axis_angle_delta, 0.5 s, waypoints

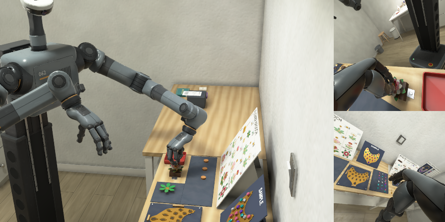R 540 -239 356, 0 0 -100, 100 0 0, 96, tips 17 -13 122, 29 106 123, 6 107 125, -18 107 121. L 550 248 63, -1 1 -100, 36 93 1, 6, tips 16 -36 124, 24 -58 125, 6 -58 125, -13 -40 62. Base. Camera 1413 -1120 967, -51 77 -38, 84 55 -2

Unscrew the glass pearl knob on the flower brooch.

right position: 0.1 0.0 0.0; rotation: -0.75 -0.66 -0.09 0.1
left position: -0.1 -0.3 0.0; rotation: 0.01 0.00 1.00 64.5; gripper: 0.0; thumb: 0.1 -0.8 -0.2; index: 0.0 0.3 -0.1; middle: 0.0 0.4 -0.2; ring: 0.0 -0.2 -0.4
base: 0.0 0.0 0.0
